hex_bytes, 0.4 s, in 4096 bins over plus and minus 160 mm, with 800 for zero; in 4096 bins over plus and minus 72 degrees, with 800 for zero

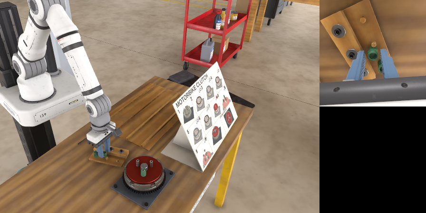R -199 765 774, 0 100 1, -54 0 -84, 26. Base. Camera 803, 2 57 82, 100 -3 0

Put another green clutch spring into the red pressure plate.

800800800800800800E3E800800800
